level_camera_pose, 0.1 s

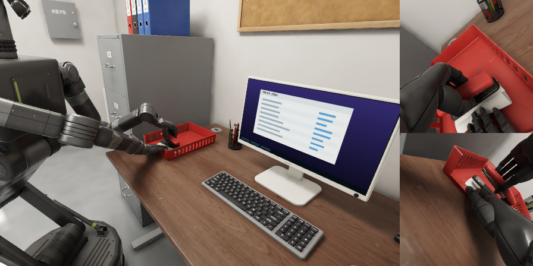R -244 584 975, 10 97 20, 44 -23 87, 30, tips 56 104 75, 27 143 97, 4 154 102, -18 145 97, -40 123 85. L -152 501 1064, 7 99 8, -74 11 -66, 16, tips 16 -30 123, 21 -63 125, 4 -59 125, -13 -59 121, -28 -65 109. Camera 1285, 1 39 92, 100 -2 0
R439646494510597520544477587030t500500500i500500500m500500500r500500500l500500500 L462625516507599508426511434016t500500500i500500500m500500500r500500500l500500500

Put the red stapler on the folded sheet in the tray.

R439646494510597520544478587029m500499501 L462626516507599508426511434001t499477492i500513496m500507497r500502499l500502500
